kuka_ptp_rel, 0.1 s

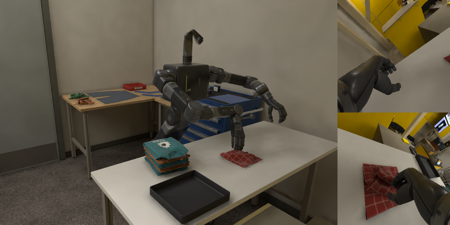R joints 65 0 -90 82 31 -105 117, 459 40 855, 1 -1 -100, 79 -61 1, 21, tips 15 29 125, 21 64 125, 4 64 125, -13 65 122, -28 68 109. L joints 58 67 -62 114 42 -60 53, 509 315 986, 17 1 -99, -98 -1 -17, 39, tips 14 -20 125, 21 -74 125, 4 -74 125, -12 -74 121, -28 -77 109. Torso joints 342. Base. Camera 1322 -1121 1482, -77 57 -29, 59 81 2

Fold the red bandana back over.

R: PTP_REL {A1 -0.87, A2 -0.24, A3 -0.48, A4 -1.31, A5 -0.63, A6 1.13, A7 0.08}
R: GRIP(23.6)
R: SET_thumb({thumb_x -0.1, thumb_y -1.1, thumb_z 0.1})
R: SET_index({index_x 0.0, index_y 1.1, index_z 0.0})
R: SET_middle({middle_x -0.1, middle_y 1.7, middle_z 0.0})
R: SET_ring({ring_x 0.0, ring_y 1.1, ring_z 0.0})
R: SET_little({little_x -0.1, little_y 1.3, little_z 0.0})
L: GRIP(39.6)
